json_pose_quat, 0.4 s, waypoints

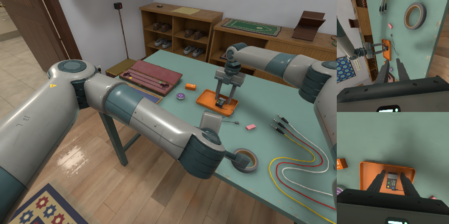R 753 -397 20, 0 0 -100, -69 -72 0, 56. L 471 -205 159, 71 -41 -58, -50 28 -82, 26. Camera 137 -14 583, 70 -10 -70, -14 -99 0
{"right": {"position": [0.753, -0.397, 0.020], "rotation": [0.001, 0.928, -0.373, -0.001], "gripper": 0.056}, "left": {"position": [0.471, -0.205, 0.159], "rotation": [0.229, -0.446, 0.768, -0.398], "gripper": 0.026}}

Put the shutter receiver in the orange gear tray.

{"right": {"position": [0.753, -0.397, 0.084]}}
